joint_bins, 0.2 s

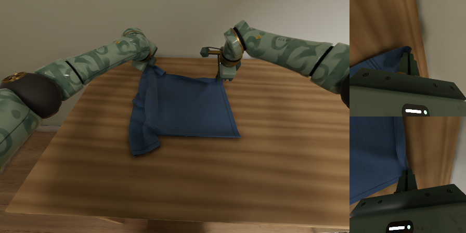R joints 107 20 -96 62 -126 79 -67, 748 -154 835, 42 0 -91, 91 1 42, 4. L joints 96 16 -79 54 64 -65 -55, 823 148 851, 71 0 -70, 61 -50 62, 4. Torso joints 174. Base. Head 3 50. Camera 222 4 1200, 64 3 -77, 5 -100 0

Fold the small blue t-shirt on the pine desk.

125 118 129 105 138 131 110 4 123 118 126 106 123 146 109 3 128 128 128 128 128 128
